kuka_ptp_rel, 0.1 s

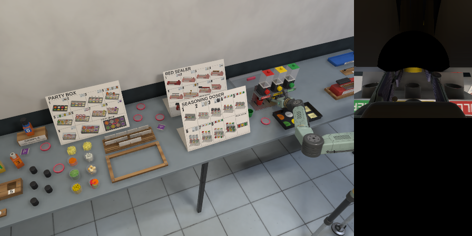R joints -79 86 103 114 -22 -37 109, 851 162 819, 89 -1 -45, 1 100 0, 50. Torso joints 611. Base. Camera -238 1299 2107, 64 -25 -72, -36 -93 0

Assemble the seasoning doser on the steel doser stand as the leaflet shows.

GRIP(54.2)
